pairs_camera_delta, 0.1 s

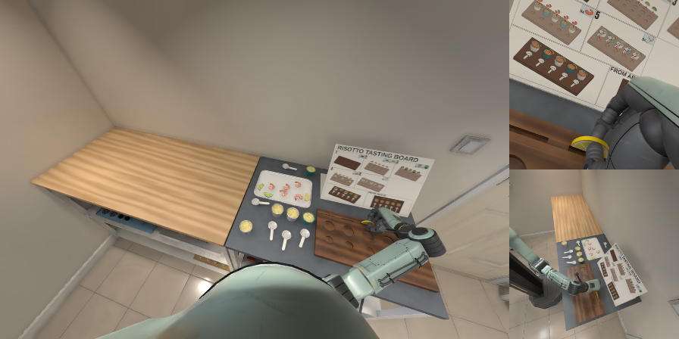R 530 251 790, -17 53 83, 43 -72 55, 0, tips 23 46 128, 25 66 130, 8 53 77, -14 50 68. Base. Camera 787, 0 -68 -73

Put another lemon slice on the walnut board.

position x=+0 y=+1 z=+0 rotation rx=+0.0 ry=+0.4 rz=+0.0 thumb thumb_x=+1 thumb_y=+5 thumb_z=-2 index index_x=+1 index_y=-4 index_z=-2 middle middle_x=+0 middle_y=+0 middle_z=+0 ring ring_x=+0 ring_y=+0 ring_z=-1 | base forward=+0 left=+0 turn_left=+0.0
